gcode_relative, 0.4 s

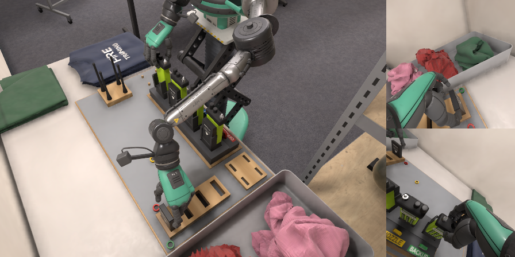R 354 128 195, -2 4 -100, 100 4 -2, 26, tips 15 26 124, 21 67 126, 4 67 125, -13 67 122, -28 63 109. L 614 579 118, 26 0 -96, 2 -100 1, 45, tips 15 -5 122, 15 -88 123, 7 -43 74, -10 -40 66, -21 -39 60. Base. Camera 698 825 786, -35 -51 -79, -82 57 0

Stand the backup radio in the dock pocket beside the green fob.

T1 G91 G1 X-4.1 Y3.8 Z-7.9 A-0.7 B-1.1 C0.0 S11.3
T2 G91 G1 X0.0 Y0.0 Z0.0 A0.0 B0.0 C0.0 S45.5
